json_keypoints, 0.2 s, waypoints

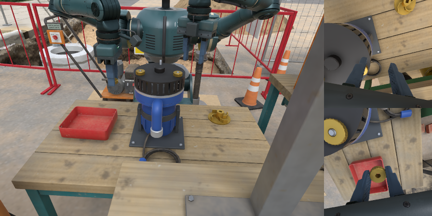R 505 -152 979, -1 -1 -100, 100 -1 -1, 29. L 447 105 1042, -1 -1 -100, 47 88 -1, 44. Base. Camera 1110 24 1260, -85 -2 -53, -4 100 3
{"right": {"points": [505.8, -150.4, 1099.2, 480.7, -151.5, 979.3, 529.6, -152.2, 979.1]}, "left": {"points": [447.9, 105.7, 1161.8, 461.8, 133.1, 1041.5, 432.0, 76.9, 1042.1]}, "base": [0.0, 0.0, 0.000]}

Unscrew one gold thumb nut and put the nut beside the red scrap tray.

{"right": {"points": [511.1, -156.7, 1058.0, 501.1, -155.8, 937.9, 521.7, -160.3, 938.0]}, "left": {"points": [463.7, 68.0, 1161.2, 485.1, 90.9, 1041.1, 442.2, 43.9, 1041.4]}, "base": [-0.1, 0.0, 0.000]}
